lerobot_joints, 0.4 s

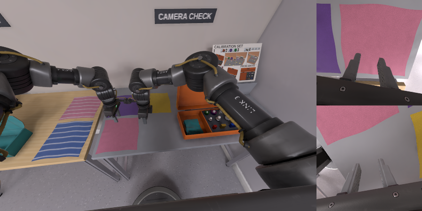R joints 97 -9 -111 74 -70 13 93, 526 37 132, -1 0 -100, 99 -16 -1, 36. L joints 105 22 -125 94 -61 12 62, 554 214 131, -1 0 -100, -99 15 1, 36. Torso joints 814. Base. Head -5 46. Camera 131 -6 661, 69 -6 -72, -9 -100 0
{"right_j1.pos": 97.3, "right_j2.pos": -8.9, "right_j3.pos": -111.3, "right_j4.pos": 73.8, "right_j5.pos": -70.4, "right_j6.pos": 13.5, "right_j7.pos": 92.5, "right_grip.pos": 33, "left_j1.pos": 104.5, "left_j2.pos": 22.3, "left_j3.pos": -124.5, "left_j4.pos": 93.9, "left_j5.pos": -60.6, "left_j6.pos": 11.8, "left_j7.pos": 61.6, "left_grip.pos": 33, "t1.pos": 813.7, "forward.pos": 0.0, "left.pos": 0.0, "turn_left.pos": 0.0, "pan.pos": -5.0, "tilt.pos": 46.1}

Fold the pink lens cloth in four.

{"right_j1.pos": 97.4, "right_j2.pos": -8.5, "right_j3.pos": -111.2, "right_j4.pos": 74.3, "right_j5.pos": -70.3, "right_j6.pos": 13.3, "right_j7.pos": 92.6, "right_grip.pos": 33, "left_j1.pos": 104.6, "left_j2.pos": 21.9, "left_j3.pos": -124.5, "left_j4.pos": 93.7, "left_j5.pos": -60.7, "left_j6.pos": 11.8, "left_j7.pos": 61.8, "left_grip.pos": 33, "t1.pos": 813.7, "forward.pos": 0.0, "left.pos": 0.0, "turn_left.pos": 8.7, "pan.pos": -5.0, "tilt.pos": 46.1}
